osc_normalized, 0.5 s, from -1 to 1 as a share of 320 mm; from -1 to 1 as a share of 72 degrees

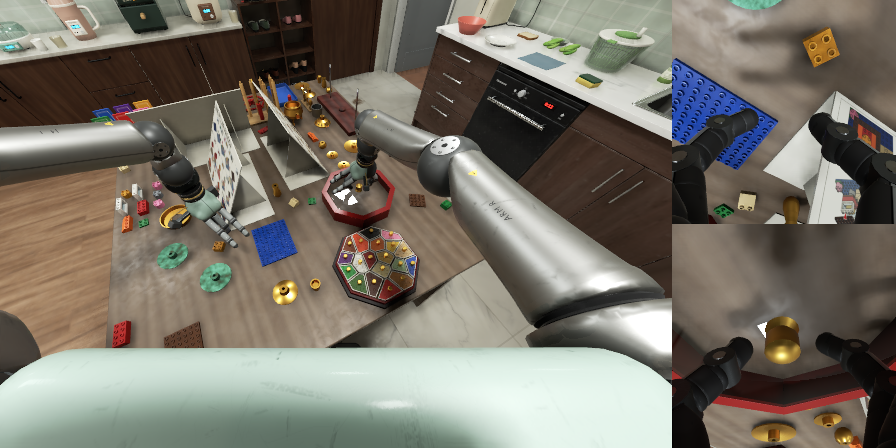R 740 -90 80, 20 4 -98, -14 99 1, 45, tips 0 -32 145, 23 100 131, 0 31 146, -23 102 129. L 519 368 129, -1 -3 -100, 55 83 -3, 36, tips 0 27 145, 23 -103 129, 0 -26 147, -23 -102 129. Base. Head 0 56. Camera 128 2 719, 56 0 -83, 0 -100 0

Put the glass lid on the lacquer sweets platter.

[-0.002, 0.004, 0.000, 0.000, 0.000, 0.000, 0.53, 0.000, 0.023, 0.000, 0.000, 0.000, 0.000, 0.000, -0.018, 0.000, 0.000, 0.000, 0.000, 0.000, 0.000, 0.000, 0.000, 0.000, 0.000, 0.41, 0.000, 0.000, 0.000, 0.000, 0.000, 0.000, 0.000, 0.000, 0.000, 0.000, 0.000, 0.000, 0.000, 0.000, 0.000, 0.000, 0.000]
